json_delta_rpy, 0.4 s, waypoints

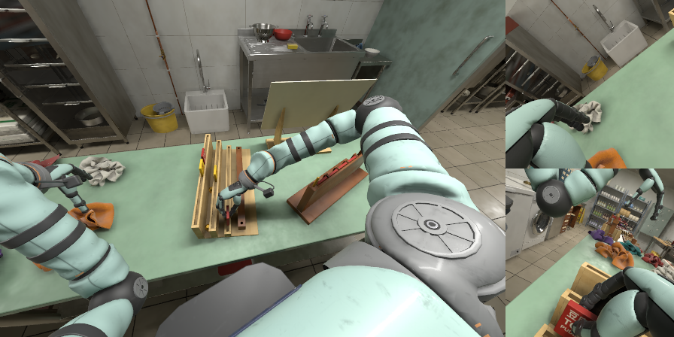R 342 -99 96, -31 29 -90, 38 91 16, 3, tips 13 31 104, 20 47 106, 6 47 105. L 484 200 238, 0 0 -100, -100 0 0, 81, tips 13 10 103, 18 -89 104, 3 -90 105. Base. Head -29 46. Camera 109 -40 604, 55 -33 -77, -48 -88 4

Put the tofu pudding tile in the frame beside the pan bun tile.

{"right": {"position": {"x": -6.3, "y": -78.9, "z": 67.4}, "rotation": {"roll": -1.0, "pitch": 0.5, "yaw": 18.3}, "grip": 0.00, "thumb": {"thumb_x": 1.1, "thumb_y": 12.2, "thumb_z": -4.0}, "index": {"index_x": -1.4, "index_y": -6.2, "index_z": -2.4}, "middle": {"middle_x": -0.7, "middle_y": -5.2, "middle_z": -2.2}}, "left": {"position": {"x": -0.5, "y": -0.4, "z": 0.3}}, "base": {"forward": 0.1, "left": 0.2, "turn_left": 0.0}}
